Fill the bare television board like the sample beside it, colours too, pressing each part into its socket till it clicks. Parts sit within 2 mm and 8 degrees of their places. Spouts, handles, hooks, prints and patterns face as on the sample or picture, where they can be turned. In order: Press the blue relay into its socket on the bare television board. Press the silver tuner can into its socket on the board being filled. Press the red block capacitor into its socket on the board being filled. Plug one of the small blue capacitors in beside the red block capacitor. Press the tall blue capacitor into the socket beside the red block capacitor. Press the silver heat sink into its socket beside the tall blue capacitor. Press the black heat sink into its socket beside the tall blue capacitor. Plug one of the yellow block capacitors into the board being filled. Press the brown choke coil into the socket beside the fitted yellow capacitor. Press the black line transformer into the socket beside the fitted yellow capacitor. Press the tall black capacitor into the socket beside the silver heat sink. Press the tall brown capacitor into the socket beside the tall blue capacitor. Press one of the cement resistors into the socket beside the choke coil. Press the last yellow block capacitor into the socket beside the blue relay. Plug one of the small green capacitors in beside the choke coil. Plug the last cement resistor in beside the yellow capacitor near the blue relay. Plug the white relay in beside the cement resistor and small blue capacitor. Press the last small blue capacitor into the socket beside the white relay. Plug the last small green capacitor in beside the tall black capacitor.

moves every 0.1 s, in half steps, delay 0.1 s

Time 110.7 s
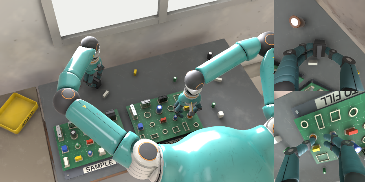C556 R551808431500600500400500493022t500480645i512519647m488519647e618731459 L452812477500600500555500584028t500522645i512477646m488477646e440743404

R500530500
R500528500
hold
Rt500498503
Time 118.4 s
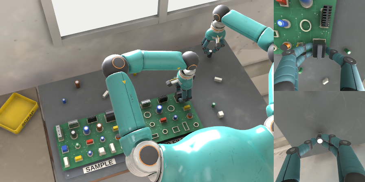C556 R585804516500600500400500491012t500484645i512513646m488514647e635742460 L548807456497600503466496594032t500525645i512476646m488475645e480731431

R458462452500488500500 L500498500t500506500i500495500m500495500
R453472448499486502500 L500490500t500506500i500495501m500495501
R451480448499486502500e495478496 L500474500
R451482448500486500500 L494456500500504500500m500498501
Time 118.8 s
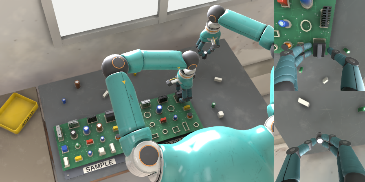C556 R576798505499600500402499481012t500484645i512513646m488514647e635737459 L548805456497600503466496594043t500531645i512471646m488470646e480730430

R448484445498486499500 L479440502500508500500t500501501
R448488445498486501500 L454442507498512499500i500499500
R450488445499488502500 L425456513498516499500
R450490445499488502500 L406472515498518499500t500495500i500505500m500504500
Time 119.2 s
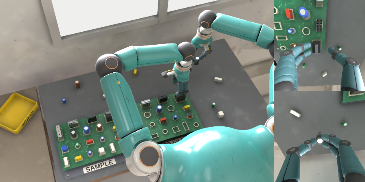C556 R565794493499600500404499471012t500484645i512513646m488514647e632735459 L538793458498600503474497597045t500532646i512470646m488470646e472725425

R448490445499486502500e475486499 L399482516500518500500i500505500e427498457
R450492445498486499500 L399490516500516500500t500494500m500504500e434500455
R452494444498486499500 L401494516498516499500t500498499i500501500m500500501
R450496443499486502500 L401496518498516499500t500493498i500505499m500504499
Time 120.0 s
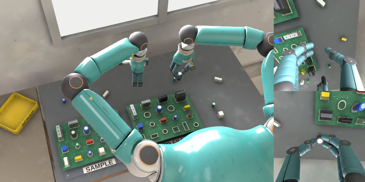C556 R543792469498600499412498452012t500484645i512513646m488514647e618731459 L494790465500600502500498600029t500523645i512477646m488476646e446729406

R448500445498486501500 L399504518500516500500
R448502443499486502500 L399508518498518501500
R448500445499486502500 L399508518498518501500
R450502445499488502500 L401508518500518500500
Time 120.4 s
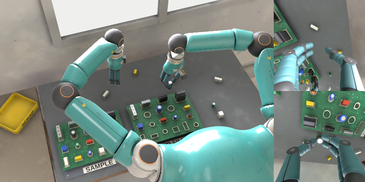C556 R532792457498600498417497444012t500484645i512513646m488514647e609730458 L472791468500600501512499599032t500525645i512476647m488475647e440732400

R450504445500488500500 L401510516500516500500e487506481
R450508443500486500500 L399514516500516500500
R450510443498486501500 L399516518500518500500
R450514445498486501500e446500484 L401524518500518500500
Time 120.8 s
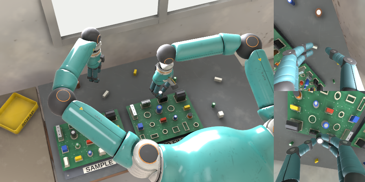C556 R522793444497600498423497436012t500484645i512513646m488514647e597731456 L450794472501600501525499597032t500525645i512476647m488475647e438735397

R451518448500486500500 L407530518499518502500
R457526454500486500500 L421534514499518502500
R469534466499488502500 L445538509502516501500
R480536477499488502500 L469536507502516501500
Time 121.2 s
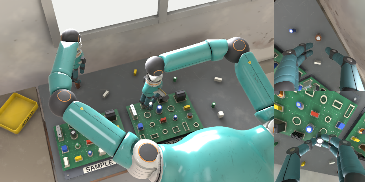C556 R513799434498600497430496428012t500484645i512513646m488514647e587733453 L433801474501600500537500593032t500525645i512476647m488475647e438740399

R490526491499490502500 L488526505499514502500
R499516498499492502500 L498516501499510502500
R502508501500496500500 L500508500
R502504501
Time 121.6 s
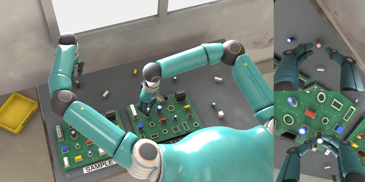C556 R511803433497600497435496424012t500484645i512513646m488514647e585736453 L432805475500600500544500590032t500525645i512476647m488475647e438742400

hold
hold
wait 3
R499498498
hold
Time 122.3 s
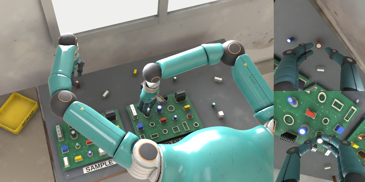C556 R511803433497600497435496424012t500484645i512513646m488514647e585736453 L432805475500600500543500590032t500525645i512476647m488475647e438742400

hold
hold
R500504500502500501500 L500506500
R499506498504500499500 L500512500
R499510498504500499500 L500518500
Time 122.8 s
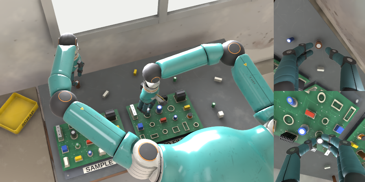C556 R511803433497600498435497424012t500484645i512513646m488514647e585736452 L432806475500600500543500590032t500525645i512476647m488475647e438742400

R499512498504500501500 L500520500t500496500i500505500m500505500
R500512500 L500520500t500495500i500506500m500506500
R500512500 L500518500t500495500i500506500m500506500
R500518500 L500514500t500495500i500506500m500506500
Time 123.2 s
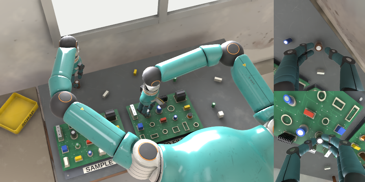C556 R511805433497600500435498424012t500484645i512513646m488514647e585737452 L432810475500600500543500590024t500521645i512480647m488480647e438744400

R501524498t500522489i500484493m500481492 L500508500t500495500i500506500m500506500
R501528498t500524489i500483493 Lt500495500i500506500m500506500
R501534498t500526487i500481492m500478491 Lt500501500i500501500m500506500
Rt500527486i500480491m500478490 Lt500494498i500506498m500505498
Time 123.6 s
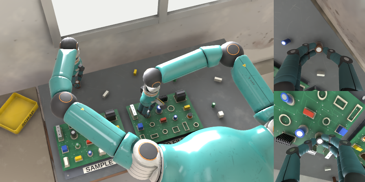C556 R511807433496600501434498424012t500484645i512513645m488513646e585738453 L432811475500600500543500590016t500518646i512484648m488485648e438744400

R501532498m500478490 Lt500482492i500514494m500512494
Lt500478490i500516493m500514493
hold
Li500516493m500514494
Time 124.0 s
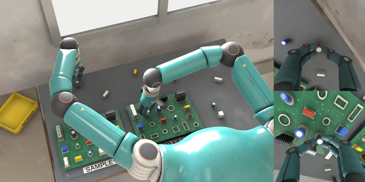C556 R511807433496600501434498424011t500484644i512512645m488513646e585738453 L432811475500600500543500590013t500516645i512486647m488487646e438744400

Lt500480491
L497502503
L494502505
hold
hold
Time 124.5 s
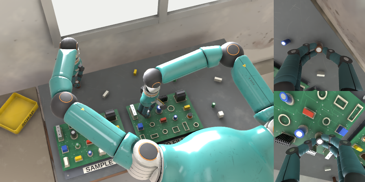C556 R511807433496600501435498424011t500484644i512512645m488513646e585738453 L431812475500600500543500590013t500516645i512486647m488487646e438745401

hold
R501514498t500514494i500490496m500489496e492500498 L499484502
R501502498t500501500i500499500m500499500 L506466500500502500500
R501500498t500499500i500501500m500501500 L528452492500506500500
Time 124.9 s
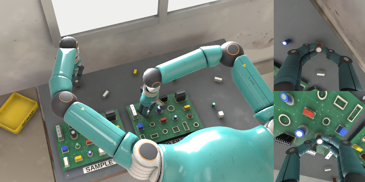C556 R511807433497600500435498424013t500483645i512513645m488513646e584737452 L432808475500600500544500590013t500516645i512486647m488487646e438743400

R501500498t500498500i500502500m500502500 L549450483498510499500
R500500500t500497500i500504500m500503500 L565454478498514499500
R500496500t500495500i500507500m500508500 L574466476500514500500
R500482500t500494500i500507501m500509500 L576476475500514500500e498474485
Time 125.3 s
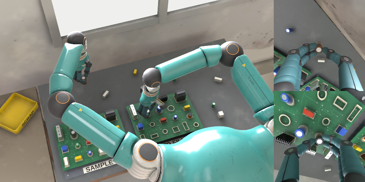C556 R511807433497600500435498424022t500479645i512517645m488518646e584737452 L445799471500600500552500586013t500516645i512486647m488487646e436738396

R504464501t500497500m500506500 L578480475498516499500e502478492
R521454513500496500500i500503501m500502500 L578484475498516499500
R542452527501492498500 L580486476498516499500
R565464540501492498500e567480520 L580488476498514499500
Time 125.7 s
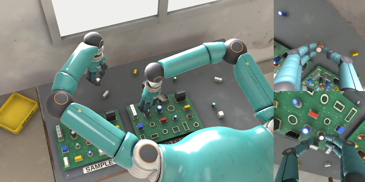C556 R516798435497600500437499423030t500476645i512522647m488523647e590732454 L462795466499600500562501579013t500516645i512486647m488487646e437734395

R579478549500490500500t500502500i500499500m500498500e583486523 L583488475498516499500
R586490553500490500500t500504499i500496499m500496499e592492521 L581490474500516500500
R588498554499490498500t500502500i500499500m500498500 L579494474498516501500
R588498554501490498500t500505499i500496499m500496499 L580492476498514499500
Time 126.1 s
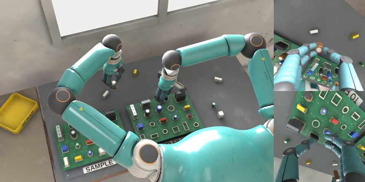C556 R533794446497600500443498418025t500478645i512520646m488521646e609731458 L479792460498600499570502571013t500516645i512486647m488487646e439732398

R586502553501490498500t500500501i500501501m500500501 L581496474498514499500
R588504554501490498500t500499501e587506501 L583496475500516500500
R586506553501488498500e585506496 L581498474500516500500
R587508551501488498500i500501500e582506491 L581498474498516499500
